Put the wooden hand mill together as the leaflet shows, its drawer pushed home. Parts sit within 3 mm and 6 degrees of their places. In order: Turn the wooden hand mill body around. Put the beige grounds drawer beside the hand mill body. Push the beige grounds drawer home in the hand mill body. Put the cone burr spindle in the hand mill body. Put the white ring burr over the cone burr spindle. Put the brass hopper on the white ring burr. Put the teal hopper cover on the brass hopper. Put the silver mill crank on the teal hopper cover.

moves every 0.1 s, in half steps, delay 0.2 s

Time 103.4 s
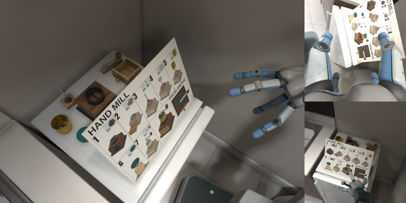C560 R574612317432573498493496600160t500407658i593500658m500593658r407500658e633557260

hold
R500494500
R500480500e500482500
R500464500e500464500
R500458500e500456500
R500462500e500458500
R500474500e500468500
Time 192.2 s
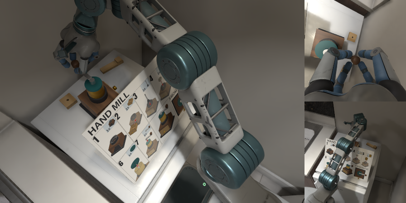C560 R441622356458591498459483590037t500472657i528500658m500528658r471500657e521571318

Rt500499500
R500498500
R509486499501504503500
R520470498502510505500
R539454495503516508500e558434455
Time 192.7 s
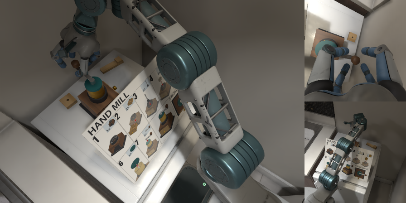C560 R441621356458591498460483590055t500463657i537500658m500537658r463500657e521571318

R550446495504520510500e570434447
R562448498506522511500e575440441
R564454493506522511500
R555468493504522510500
R541478496502520512500
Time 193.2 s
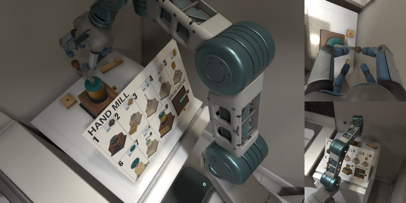C560 R453609355450586510477476594056t500463657i537500658m500537658r463500657e536555305

R525488498502518510500
R516492498501514507500
R508496497
R506498501
hold
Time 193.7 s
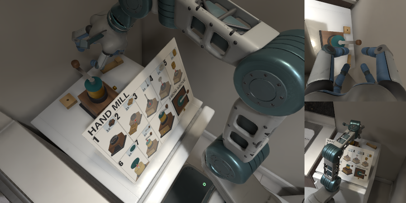C560 R461604354445581520495473596056t500463657i537500658m500537658r463500657e548549293

hold
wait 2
R500498500502500501500
hold
R501500498500500500500
hold
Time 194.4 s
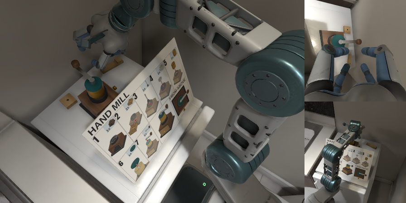C560 R462604355445581520495473596056t500463657i537500658m500537658r463500657e549549292

R500500500
hold
hold
hold
hold
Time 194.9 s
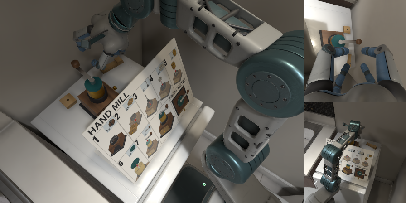C560 R462604354445581520495473596056t500463657i537500658m500537658r463500657e549549292

hold
hold
hold
hold
hold
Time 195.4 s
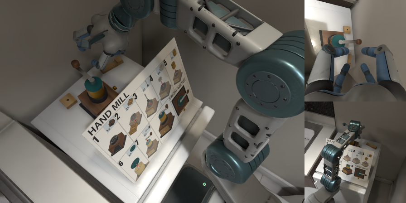C560 R462604354445581520495473596056t500463657i537500658m500537658r463500657e549549292

done
